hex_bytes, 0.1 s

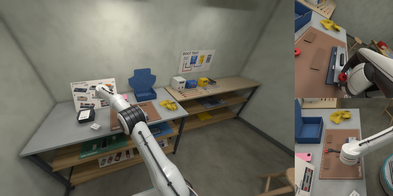R -187 606 631, 1 100 1, 100 -1 -4, 14, tips 17 42 176, 23 90 178, 10 64 89, -14 61 80, -31 59 72. Camera 677, 0 55 83, 100 0 0

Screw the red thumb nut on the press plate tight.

7FF800800800800800E227FD7F18037FF811804800800800800800800800800800
